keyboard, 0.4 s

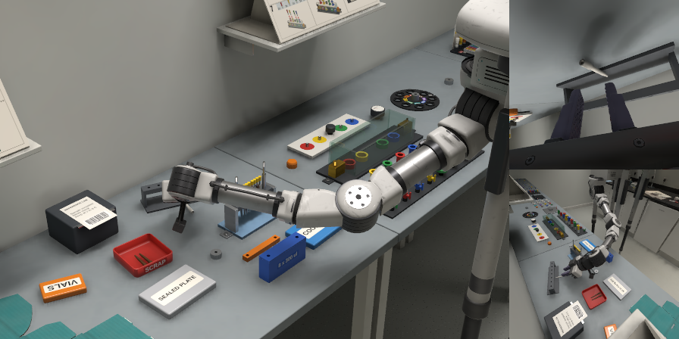R -161 989 1546, -5 64 77, -100 0 -7, 28. Base. Camera 1038, 0 51 86, 100 0 0

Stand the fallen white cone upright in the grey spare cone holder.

> f9
